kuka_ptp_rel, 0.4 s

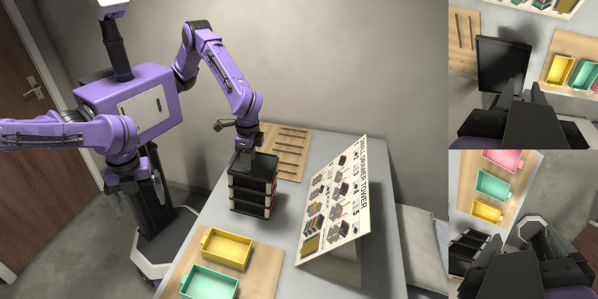R joints 145 52 47 104 87 106 -139, 473 -267 328, 0 0 -100, -58 -82 0, 94. L joints 142 -10 19 76 16 -79 65, 557 70 273, 0 3 -100, 33 -94 -3, 36. Torso joints 768. Base. Camera 941 -434 821, -55 57 -62, 75 65 -7

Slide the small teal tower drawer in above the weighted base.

R: PTP_REL {A1 0.10, A2 0.10, A3 -0.01, A4 0.14, A5 -0.03, A6 0.03, A7 0.04}
L: PTP_REL {A1 0.41, A2 -0.05, A3 0.06, A4 0.48, A5 -0.05, A6 0.38, A7 -0.04}
